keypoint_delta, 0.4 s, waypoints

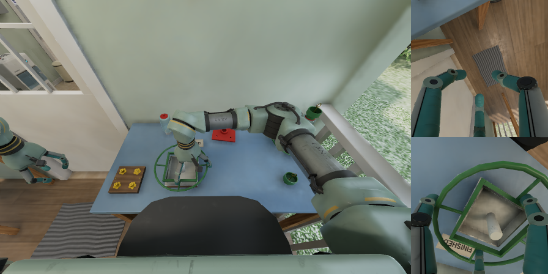R -65 521 296, -1 100 1, -100 -1 0, 142, tips 0 -85 145, 74 42 145, -75 43 144. L -594 499 258, 0 100 0, 15 0 -99, 55, tips 0 34 147, 31 -18 147, -31 -18 147. Base. Camera 598, 0 75 66, 100 0 0

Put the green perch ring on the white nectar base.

R500516501495499499504500497t500514505i484490506m518486507 L500500500497499518502499481t500490499i489506499m511506499 B500500500
